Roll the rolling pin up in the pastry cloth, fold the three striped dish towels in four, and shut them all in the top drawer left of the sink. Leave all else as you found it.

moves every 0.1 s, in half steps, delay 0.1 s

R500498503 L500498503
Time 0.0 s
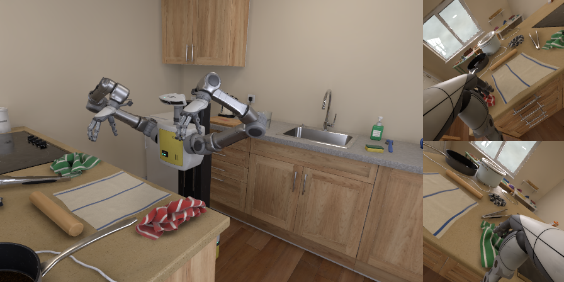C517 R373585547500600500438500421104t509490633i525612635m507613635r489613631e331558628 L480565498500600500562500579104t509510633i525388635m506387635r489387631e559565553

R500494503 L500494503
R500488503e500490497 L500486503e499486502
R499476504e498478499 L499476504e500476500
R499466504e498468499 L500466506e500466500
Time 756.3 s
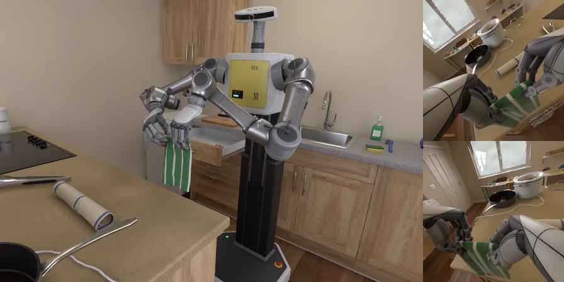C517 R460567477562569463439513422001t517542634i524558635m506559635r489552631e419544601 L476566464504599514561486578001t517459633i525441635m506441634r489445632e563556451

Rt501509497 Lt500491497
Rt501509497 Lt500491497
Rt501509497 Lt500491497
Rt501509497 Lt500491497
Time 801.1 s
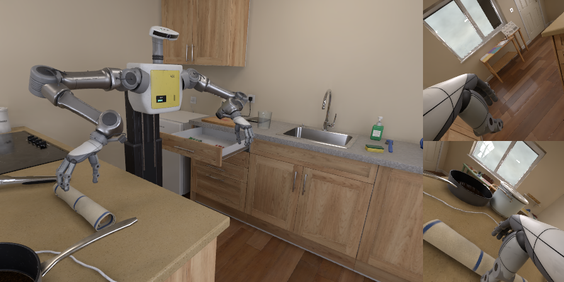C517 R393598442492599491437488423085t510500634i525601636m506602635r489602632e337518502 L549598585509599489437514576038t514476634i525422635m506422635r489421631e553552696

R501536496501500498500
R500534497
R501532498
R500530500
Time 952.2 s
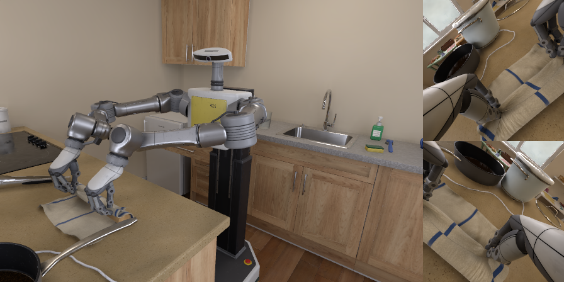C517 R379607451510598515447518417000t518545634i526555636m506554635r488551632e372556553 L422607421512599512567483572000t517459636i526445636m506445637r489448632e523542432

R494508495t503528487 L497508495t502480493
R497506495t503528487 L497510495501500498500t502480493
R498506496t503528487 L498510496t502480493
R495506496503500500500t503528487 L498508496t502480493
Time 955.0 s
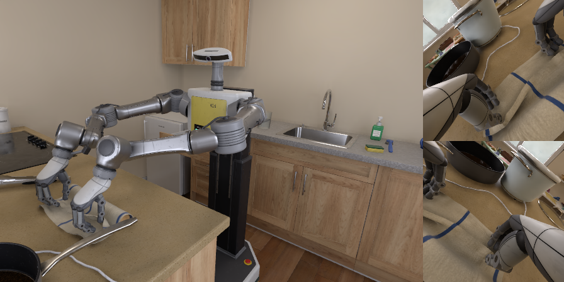C517 R373614443510598515447518417017t516534634i525567635m506567635r488567632e376559547 L415614412512598513567482572016t516466634i525433636m506433636r489433631e516547435

R497490495495500503500 L495488493493500505500
R495482493492500506500 L495482493492500506500
R497478495492500506500 L497478495493500508500
R498476499490500505500 L500476497493500508500
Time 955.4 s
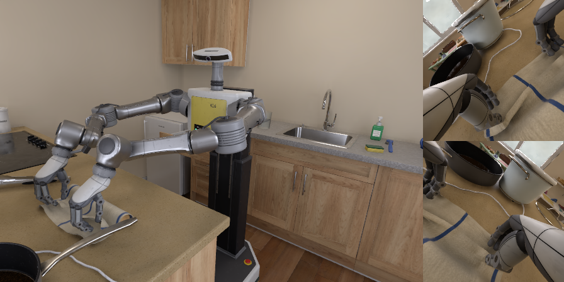C517 R372612441507599512446514417017t516534634i525567635m506567635r488567632e375559547 L414612411509599510568487573016t516466634i525433636m506433636r489433631e516547434

R502472501488500505500 L502474501492500509500
R505470507485498503500 L503470505491502513500e518490492
R509468511480496501500e483502532 L508466509493504518500e533494486
R517464514477496502500 L511462515494506522500
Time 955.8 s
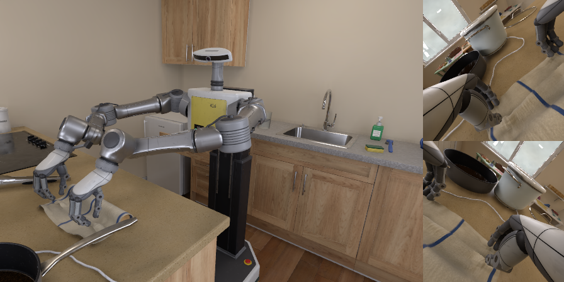C517 R371606441504600503446505416017t516534634i525567635m506567635r488567632e373559551 L414606410502600504568496573016t516466634i525433636m506433636r489433631e520545433

R523458520477496502500 L513460519496504523500
R529456525477494499500 L514456523494504522500
R530452526477494499500 L515454529494506522500
R526462522483496498500 L512462526496504517500
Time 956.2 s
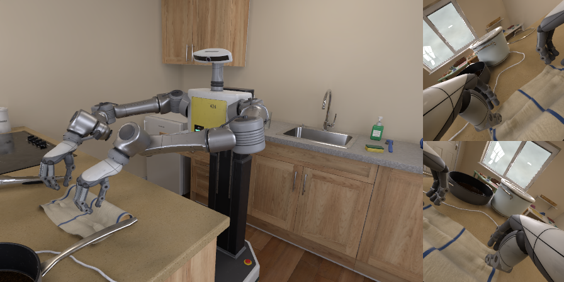C517 R376598444503599486449489414017t516534634i525567635m506567635r488567632e369559561 L415598413486599499570510570016t516466634i525433636m506433636r489433631e531545430

R515480510 L508482515498502509500
R503496503498500499500
hold
R502500501 L500498500
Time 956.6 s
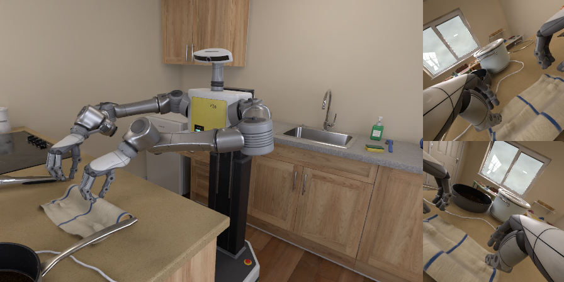C517 R379593446504598478451483415017t516534634i525567635m506567635r488567632e367560565 L417593417478598497571518568016t516466634i525433636m506433636r489433631e536546429

Lt500498500i500495501m500499500
Lt502487499i502473501m500487504r500494502
Lt508459490i503443491m500453504r499477504
Lt512439472i503431477m499423489r496437493
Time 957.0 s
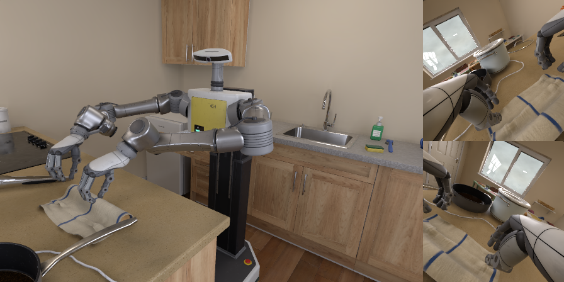C517 R379593446504598478451483415017t516534634i525567635m506567635r488567632e367560565 L416593416478598498571517568019t516462634i526424637m506429637r489431632e536546429

Lt511449471i501446472m498429478r493427478
Lt507468475i500471479m498451471r494444473
Lt503488489i500488489m499480483r497478484
L503498503t501496497i501495494r499490490
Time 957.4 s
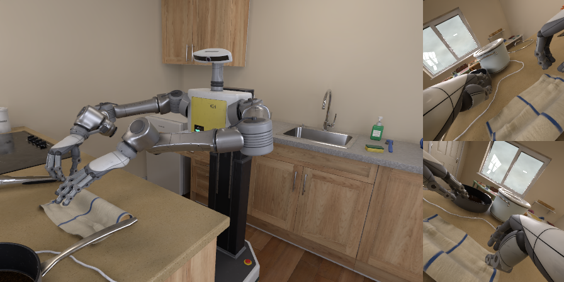C517 R379593446504598478451483415017t516534634i525567635m506567635r488567632e367560565 L416593416478598498571517568038t529400606i528350610m505343619r482354615e536546429

Lt500498499m500498497
Rt500502500i500505501
Rt503516499i502528502m500513504r500506501 Lm500498498
Rt508543489i503556492m500547505r499523504
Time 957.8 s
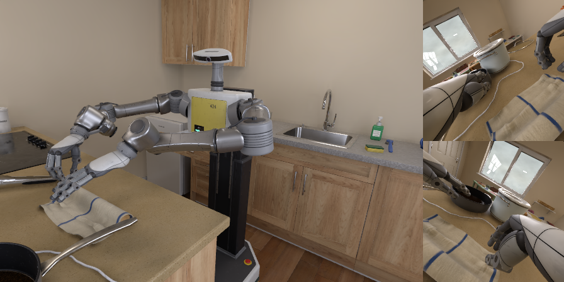C517 R379593446504598478451483415017t516535634i525568636m506567635r488567632e367560565 L417593416478598498571517568039t530396602i529345604m505335611r481344606e536546429

Rt512559474i503570475m499577490r496557496
Rt511551470i501553472m498571477r494576476
Rt507528479i500526482m498548470
Rt502509492i500510491m499521483r497526482
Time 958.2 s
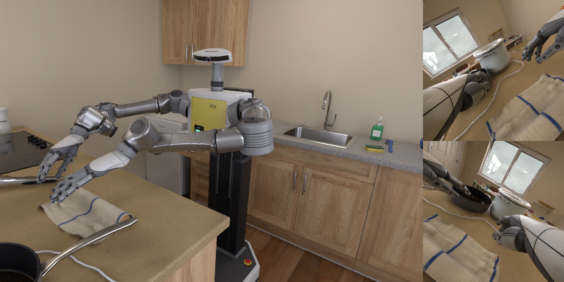C517 R379593446504598478451483415035t527592613i529643616m505643629r484627628e367560565 L416593416478598498571517568039t530395601i529345604m505334610r481344605e536546429

Rt501505495i501506494m500509491r498509491
Rr499505494
R513500503495500496500 L502500513503500505500
R530506505489502488500i500501499 L502506531509498513500
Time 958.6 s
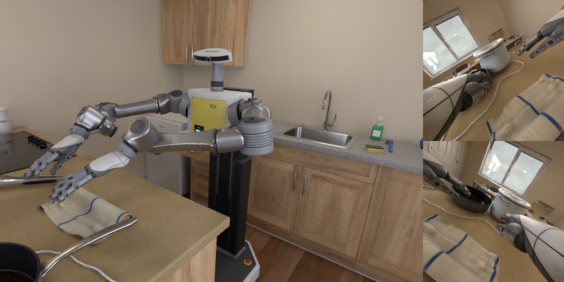C517 R379593446504598478451483415040t530604602i529654605m505665611r481655607e367560565 L416593416478598498571517568039t530395601i529345604m505334610r481344605e536546429

R543510508484504481500 L502512544516496519500
R545514510484504478500 L502514547519496521500e520544501
R540516508484502478500 L502516544517496523500e521548503
R537518509484502478500 L504518541516496522500
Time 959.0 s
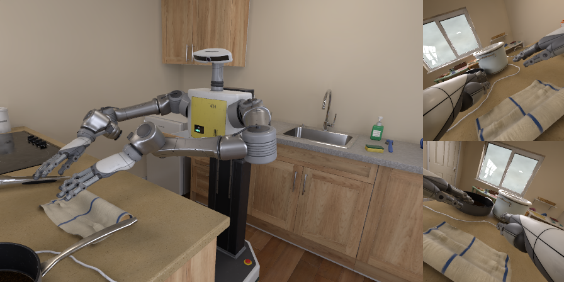C517 R387595447514594469447481418040t530605601i529655604m505665610r481656605e367568569 L416595424467594507567519572039t530395601i529345604m505334610r481344605e540553429

R536518510484504478500 L505520536516498522500
R533518510484504478500 L505520534516498522500
R528520511484504478500 L508522531519496521500
R522522514483504480500e515554529 L510522525519496521500
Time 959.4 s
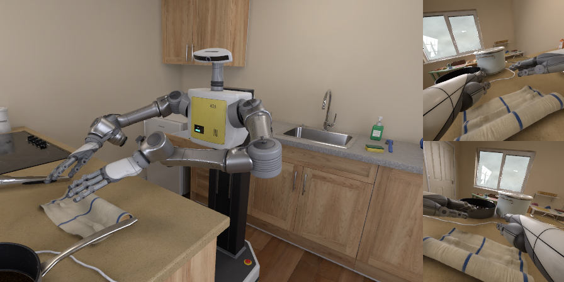C517 R395599448527586458442480421040t530605601i529655604m505665610r481656605e370579574 L416599433452586516562521576039t530395601i529345604m505334610r481344605e545565431

R517524517486502483500 L513522522514498517500
R514522517491500489500 L511522520508500512500
R513522516 L511524518
R512524513498500499500 L511526515502500501500
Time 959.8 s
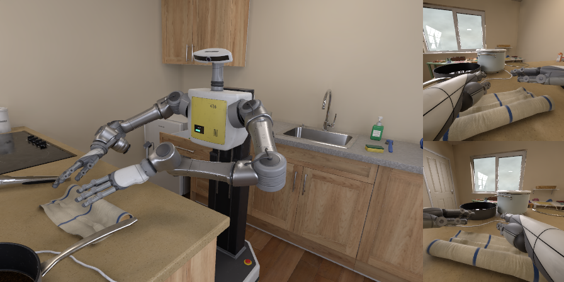C517 R399603451536578449438479424040t530605601i529655604m505665610r481656605e372589580 L418603437441578523558520579039t530395601i529345604m505334610r481344605e551577434

R511526512 L511526515e505518507
R511528512 L509526513e505518507
R509528513 L511528512e505522510
R508528512 L509530511e505524510
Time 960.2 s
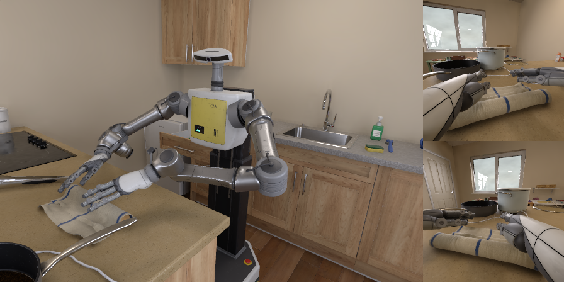C517 R401609453537577448438479425040t530605601i529655604m505665610r481656605e374594583 L420609440441577524558520579039t530395601i529345604m505334610r481344605e553582435

R506522508 L506522508e502518507
R505510504 Le499508504
L502500501
hold
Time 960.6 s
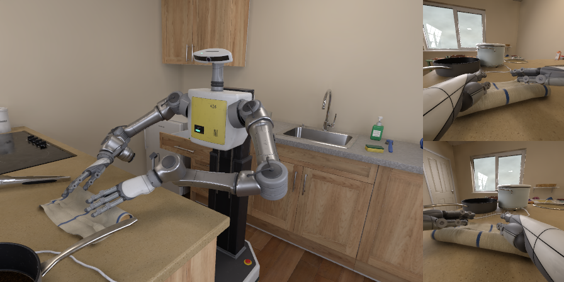C517 R402614455537577448438479425040t530605601i529655604m505665610r481656605e376597584 L421614442441577524558520579039t530395601i529345604m505334610r481344605e554585437

hold
R500504503 L500502503
R500508503 L502506504
R503510503 L503510503
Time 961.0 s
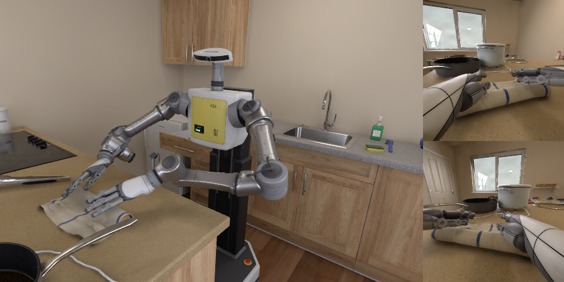C517 R402614455537577448438479425040t530605601i529655604m505665610r481656605e376597585 L421614442441577524558520579039t530395601i529345604m505334610r481344605e554586437

R503506503 L503508503
R503506503 L503508503
R503506503 L502506504
R503506503 L502506504
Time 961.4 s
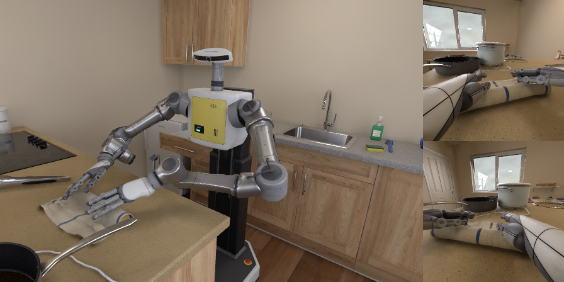C517 R402616455537577448438479425040t530605601i529655604m505665610r481656605e377598585 L422616442441577524558520579039t530395601i529345604m505334610r481344605e554587438

R503504503 L502504501
R502504501 L502504501
R502504501 L503502503
L503502503
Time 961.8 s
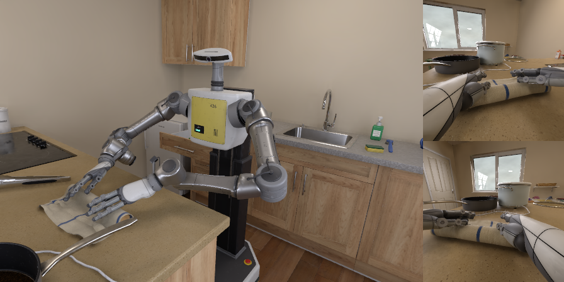C517 R403618455537577448438479425040t530605601i529655604m505665610r481656605e378599585 L422618442441577524558520579039t531395601i529345604m505334610r481344605e554588439

R500500503
hold
Lt500502502
R503500503
R506498508t500498501 L505498507
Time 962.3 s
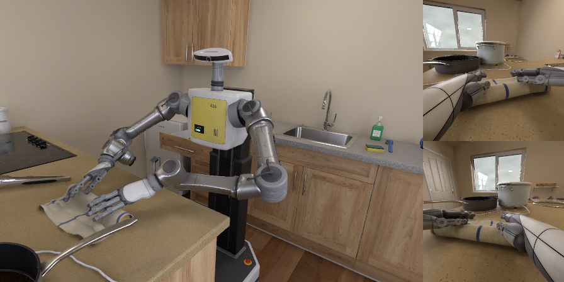C517 R403618455537577448438479425039t531605600i529655604m505665610r481656605e378600586 L422618442441577524558520579038t531394600i529345604m505334610r481344605e554589439

R509496513t500498502 L511498512t499503503
R513496516 L513496516
R513496516 L513496516
R514496515 L513498516e506500500
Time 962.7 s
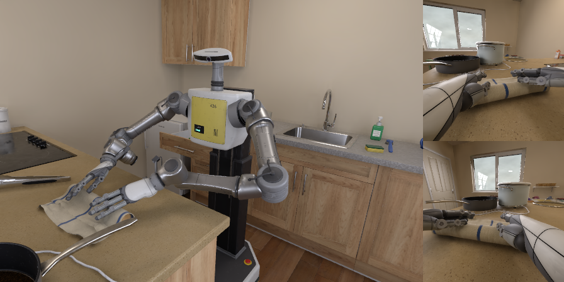C517 R404618457537577448438479425040t530605601i529655604m505665610r481656605e378600587 L423618444441577524558520579040t530396601i529345604m505334610r481344605e556589439

R514498515 L513498516e504498498
R513498516 L513496516t500499500e506500500
R513496516t500501500 L510496516t500500501r499500500e504502501
R511496515 L511496515t500499499e504502501
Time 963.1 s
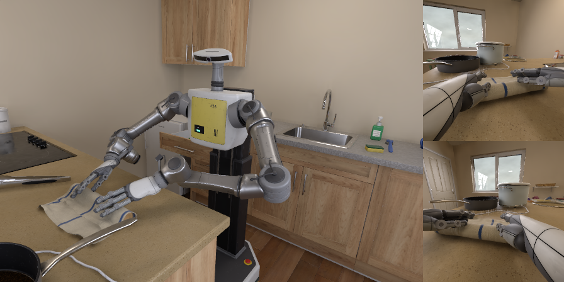C517 R407618460537577448438479425040t530604602i529655604m505665610r481657604e378602589 L426617447441577524558520579041t530397602i529345604m505334610r482343605e558590439

R512496513r499499501 L513496516e506502502
R514496515 L513496516t500499499e506502502
R513496516 L513496516e506502502
R513496516r500500501 L513496516e504502501
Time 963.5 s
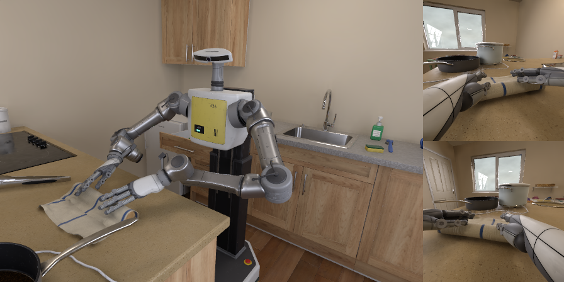C517 R409617463537577448438479425040t530605601i529655604m505665610r481656605e379602591 L428617450441577524558520579040t530396601i529345604m505334610r481343605e559590440

R513496516 L511496515r499501501e504502501
R513498516r500499502 L511496515e504502501
R514498515r499497503 L513496516r498501502e506502502
R514498515r499498503 L513496516e506502502
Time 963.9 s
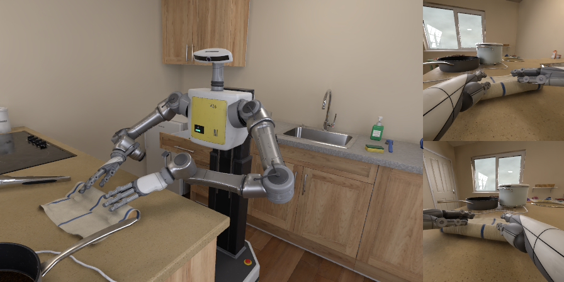C517 R411616467536577448438479425040t530605601i529655604m505665610r481659603e379603594 L430616453441577523558520579039t530395601i529345604m505334610r482343605e561591440

R512498513r499497503 L511498515e504502501
R508498509r499497503 L506500511r498502502e502502501
Rr499496504
Lr498503503
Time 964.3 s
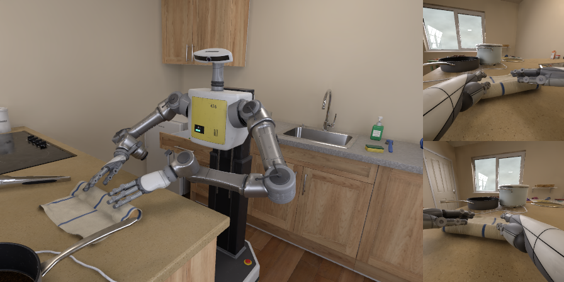C517 R413615469536577448438479425040t530605601i529655604m505665610r481657605e379603595 L433615456441577523558521579039t530395601i529345604m505334610r481342603e562591440

Lr498503503
hold
Lr498503503
R503500503r498498502 L503500503
R506500505 L505500507
R509500511 L509500511
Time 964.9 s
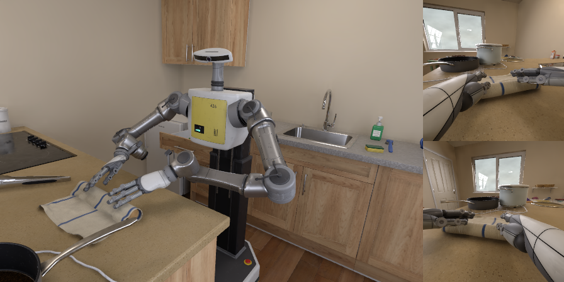C517 R413616469536577448438479425040t530605601i529655604m505665610r481656605e379603595 L433615456441577523558521579039t530395601i529345604m505334610r481344605e562591440

R511500512 L509500513
R511498512e497498503 L509500513r497502503
R511500512r498498503e497498503 L508500512
R511500512e499500504 L509500511
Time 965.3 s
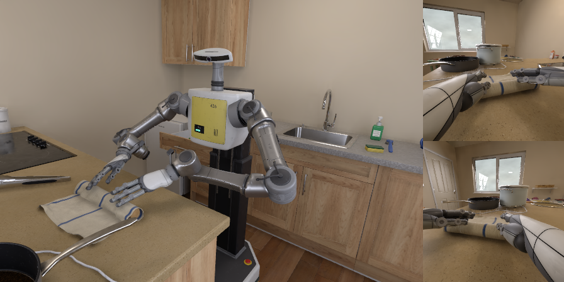C517 R415615471536577448438478425040t530605601i529655604m505665610r481657604e379603596 L434615458441577523558521579039t530395601i529345604m505334610r482343604e563592441

R511498512 L511500512r497504504
R509498513r498495505 L509500513
R508500512r498495505 L509500513r497504504
R508500509 L508500512
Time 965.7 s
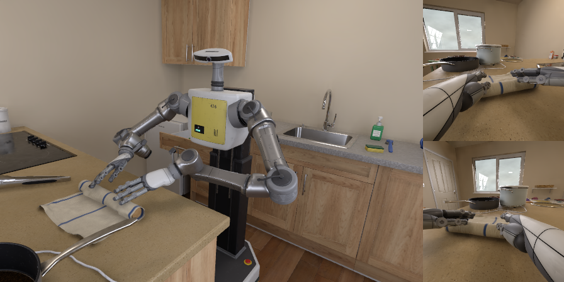C517 R417615474536577448438478425040t530605601i529655604m505665610r481658604e379604598 L436615461441577523558521579039t530395601i529345604m505334610r481343604e564592441

R506500505r497495505
Rr497495506 L503502503r497505505
hold
R502502501 Lr496505505
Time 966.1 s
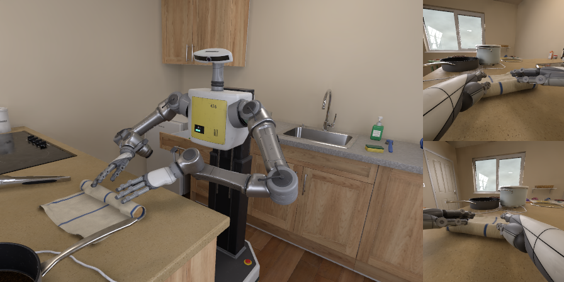C517 R418614475536577448438478425040t530605601i529655604m505665610r481657604e380604599 L437614462441577523558521579039t530395601i529345604m505334610r481343604e565593442

hold
Rr497494506 Lr496505505
hold
Rr497494507
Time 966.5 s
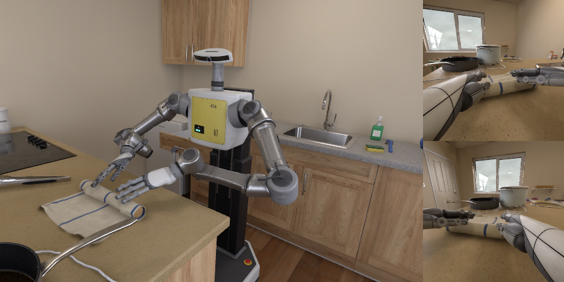C517 R418614475536577448438478425040t530605601i529655604m505665610r481657604e380604599 L437614462441577523558521579039t530395601i529345604m505334610r481343604e565593442

Lr496505505
Rr497494507
Rr497494506 Lr496505506
Rr497493506
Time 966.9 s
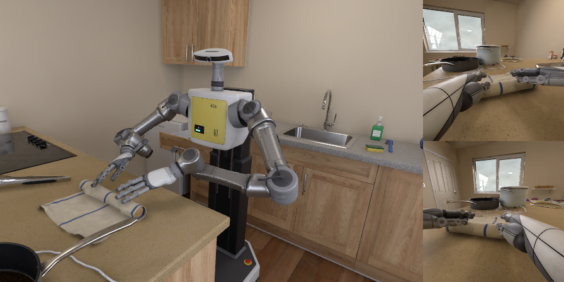C517 R418614475536577448438478425040t530605601i529655604m505665610r481657605e380604599 L437614462441577523558521578039t530395601i529345604m505334610r481343605e565593442

Lr497505506
hold
hold
hold
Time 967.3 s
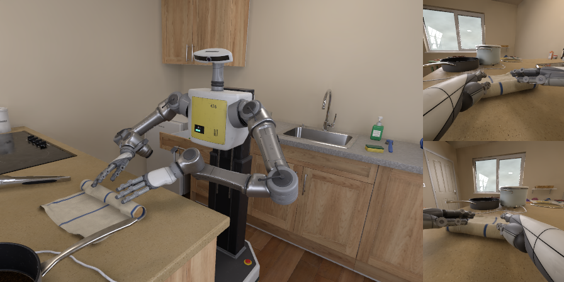C517 R418614475536577448438478425040t530605601i529655604m505665610r481656605e380604599 L437614462441577523558522579039t530395601i529345604m505334610r481343605e565593442

hold
hold
Rr497494507 Lr497506505
hold
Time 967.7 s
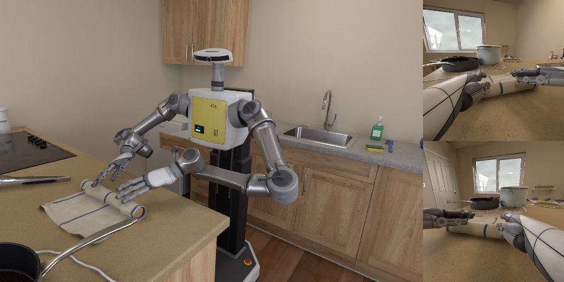C517 R418614475536577448438478425040t530605601i529655604m505665610r481656605e380604599 L437614462441577523558522579039t530395601i529345604m505334610r481343605e565593442

hold
hold
hold
R498504496 L498504496
R494506489 L494504492r497505505
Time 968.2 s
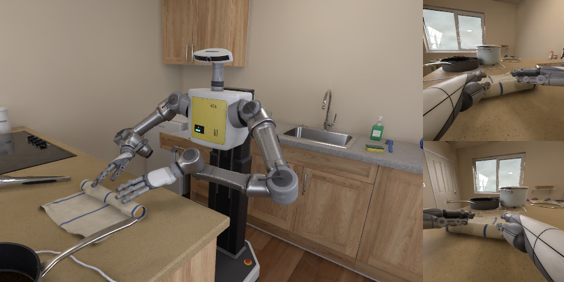C517 R418614475536577448438478425040t530605601i529655604m505665610r481656605e380604599 L437614462441577523558521579039t530395601i529345604m505334610r481344605e565593442

R491506487 L491506489r497504505e491494495
R491506487 L489506488e491494495
R492506488 L492504488r498504505e494496498
R492506488 L492504488e493496499
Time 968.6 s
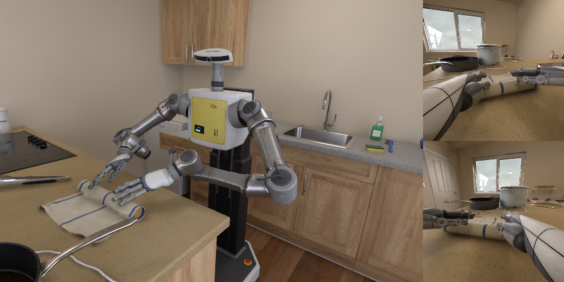C517 R416615472536578448438478425040t530605601i529655604m505665610r481656606e379604597 L435615459441577523558521579039t530395601i529345604m505334610r480344606e564592441

R492506488r496495505 L491506489e491498498
R491506487 L491506489e491498498
R491506487r496496504 L489506488e491498498
R489504488 L489506488r499503504e491498498
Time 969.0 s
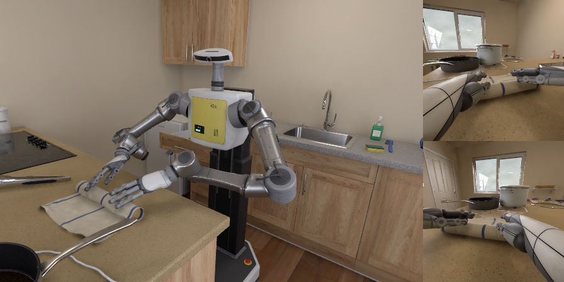C517 R414616469536578448438478424040t530605601i529655604m505665610r481655607e379603595 L433616456441577523558521579039t530395601i529345604m505334610r480344606e563591441

R489506488 L488504490e491500498
R491506489501502496500r497497503 L489504491r499504504e490500499
R492504488 L489506491e490500499
R491504487r497498502 L488506490r499503503e491500498
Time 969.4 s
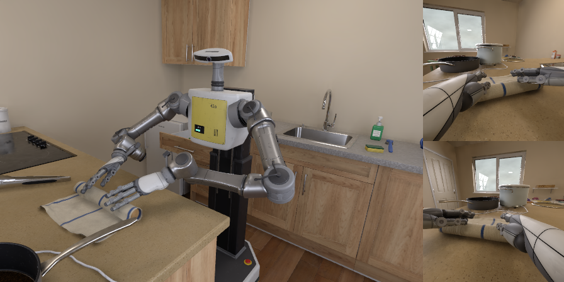C517 R412616466536577448438478425040t530605601i529655604m505665610r481655607e379602594 L431616454441577523558521579039t530395601i529345604m505334610r481345607e561591440

R489504488 L489504488r499502501e491498498
R489504488r497499501 L489502488r499501501e491498498
R489504488 L489502488e491498498
R489504488 L491502487r499500500e491498498
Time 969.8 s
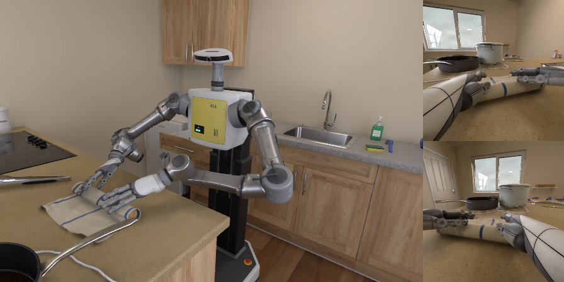C517 R409617463536577448438479425040t530605601i529655604m505665610r480655607e378602592 L428617451441577523558520579039t530395601i529345604m505334610r480345607e560590440

R489504488r497499501 L491504489r499500500e491498498
R491504489r497500500 L491504489
Rr498500500 Lr499500500
R498502499
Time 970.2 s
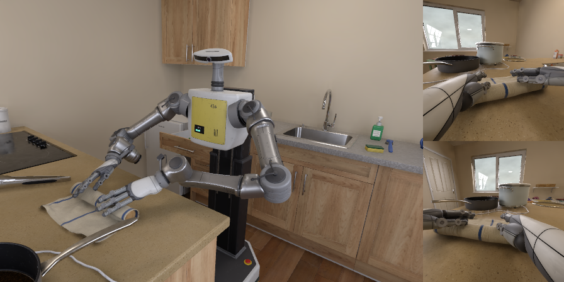C517 R407617461536578448438479424040t530605601i529655604m505665610r480656606e378601590 L426617448441577523558520579039t530395601i529345604m505334610r480344606e558590439

hold
Lr500500501
R498502499 L500500500r500500501
R492502493 L495502493r500501501
